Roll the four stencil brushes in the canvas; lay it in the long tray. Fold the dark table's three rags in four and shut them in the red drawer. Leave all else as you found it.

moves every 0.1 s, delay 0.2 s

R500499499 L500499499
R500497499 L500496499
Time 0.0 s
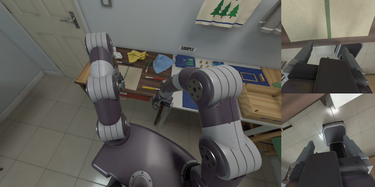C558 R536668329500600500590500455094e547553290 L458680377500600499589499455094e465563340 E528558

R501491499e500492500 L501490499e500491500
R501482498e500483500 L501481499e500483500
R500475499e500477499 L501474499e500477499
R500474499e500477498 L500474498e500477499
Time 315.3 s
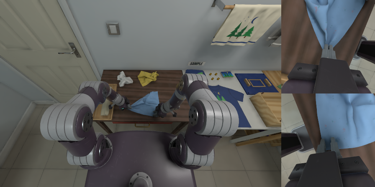C558 R530707334458590507516500599019e554586316 L482704344542591507518499402002e458591307 E500557

hold
R500501499500500500497
hold
R500501499
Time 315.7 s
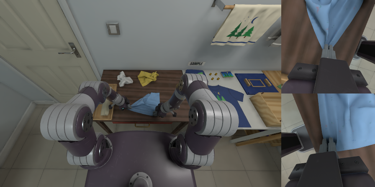C558 R530707334458591507516500599008e554586316 L482704344542591507518499402002e458591308 E500557

hold
hold
hold
hold
hold
hold
hold
hold
hold
hold
hold
hold
hold
hold
R500502499
hold
R500501499
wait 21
R500502499
hold
R500501499
hold
hold
hold
hold
hold
hold
hold
hold
hold
hold
hold
hold
R500496501501499499500 L500495500500502501500
R500490504502498498500 L500490500501505502500
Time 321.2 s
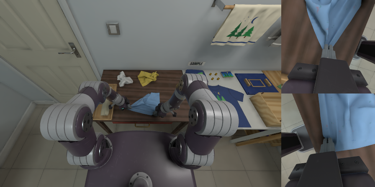C558 R530707334458591507516500599003e554586316 L482704344542591507518499402002e458591307 E500557

R500481508503498497500e496485490 L500483500503509503500e503484501
R501474511503497496500 L499478500504511504500
R501469513504496495500e494474487 L499473501504512504500e502487498
R501467513504496495500 L500472501504511504500
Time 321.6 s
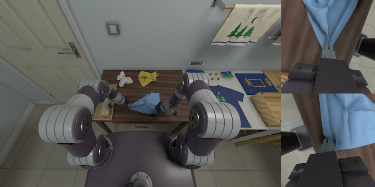C558 R530703335460591508514497599003e553583313 L482701344540592506512502401002e458587307 E500557

R502463513506496495500 L500466503506508504500
R502460512507496496500 L501461503507504503500
R501457512507495497500 L501457503508500502500
R501454512508495497500 L501455504509497502500
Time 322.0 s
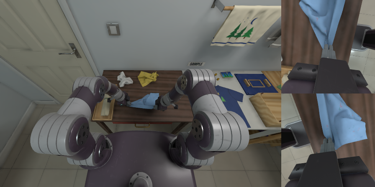C558 R530690341466593513508489599003e551572308 L481690345535593508497509400002e460578302 E500557

R502453510509496497500 L501453504509496502500
R502453508509497498500 L501453503509497501500
R501453505509498498500 L501452501509497502500
R500453502509500497500 L501453500509498502500
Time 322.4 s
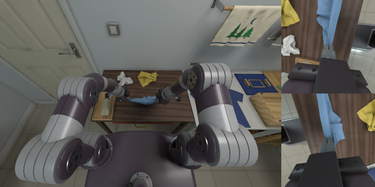C558 R531672347469592522501477597003e551558299 L482672348531593520499522402002e460565291 E500557

R500454500509500497500 L500454500509499502500
R500458499508500498500 L500458499508499502500
R500466499506500498500 L500466499506499502500
R500477499504501498500e500491488 L500477500504499501500e501474499
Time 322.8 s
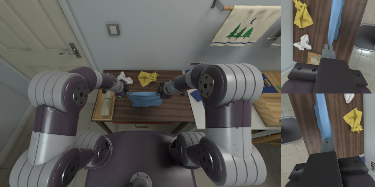C558 R531655349472590533499465594003e551546285 L482655348528590532501533406002e460550282 E500557

R500488500502500499500 L500488501
R500496501501500500500 L500497501501500500500
hold
hold
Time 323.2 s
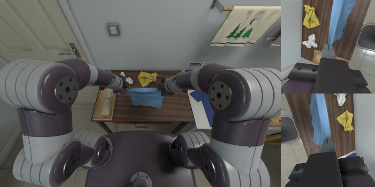C558 R531642349474587541499457590003e551541278 L482642349526588540501541409002e460540279 E500557

hold
hold
hold
hold
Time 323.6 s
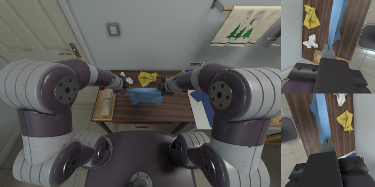C558 R531642349474587541499457590003e551541277 L482642348526588540501541409002e460540278 E500557

hold
hold
hold
hold
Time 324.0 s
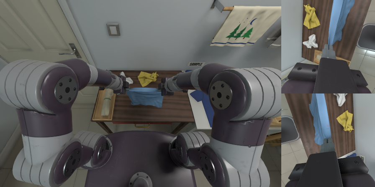C558 R531642349474587541499457590003e551541277 L482642348526588540501541409002e460540278 E500557

hold
hold
hold
hold
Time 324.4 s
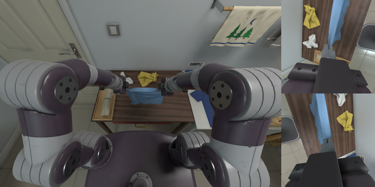C558 R531642349474587541499457590003e551541277 L482642348526588540501541409002e460540278 E500557

hold
hold
hold
hold
